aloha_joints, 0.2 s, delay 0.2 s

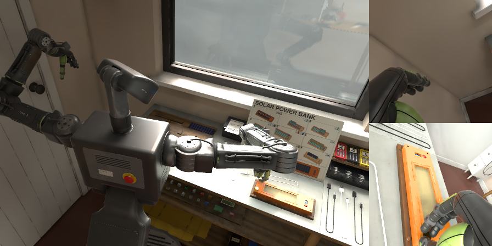R joints 89 80 -112 107 71 -105 164, 294 -509 55, -1 -4 -100, -71 -71 3, 5, tips 17 39 123, 23 58 125, 6 60 127, -10 43 56, -22 42 51. L joints 108 83 -65 102 89 -97 18, 400 446 395, 0 0 -100, -100 0 0, 96, tips 15 12 123, 21 -106 124, 4 -106 125, -13 -107 122, -28 -104 102. Torso joints 390. Base. Camera -596 -346 1006, 77 17 -62, 24 -97 3
[1.892, 1.452, -1.141, 1.777, 1.556, -1.685, 0.317, 1.00, 0.015, 0.012, 0.123, 0.021, -0.106, 0.124, 0.004, -0.106, 0.125, -0.013, -0.107, 0.122, -0.028, -0.104, 0.102, 1.548, 1.395, -1.957, 1.861, 1.241, -1.831, 2.868, 0.05, 0.017, 0.039, 0.123, 0.023, 0.058, 0.125, 0.006, 0.060, 0.127, -0.010, 0.043, 0.056, -0.022, 0.042, 0.051, 0.390, 0.000, 0.000, 0.000]

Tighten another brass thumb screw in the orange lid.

[1.893, 1.450, -1.141, 1.777, 1.555, -1.685, 0.318, 1.00, 0.015, 0.012, 0.123, 0.021, -0.106, 0.124, 0.004, -0.106, 0.125, -0.013, -0.107, 0.122, -0.028, -0.104, 0.102, 1.540, 1.408, -1.958, 1.861, 1.241, -1.817, 2.856, 0.12, 0.017, 0.035, 0.123, 0.024, 0.063, 0.125, 0.005, 0.065, 0.126, -0.011, 0.043, 0.056, -0.022, 0.042, 0.051, 0.390, 0.000, 0.000, 0.001]
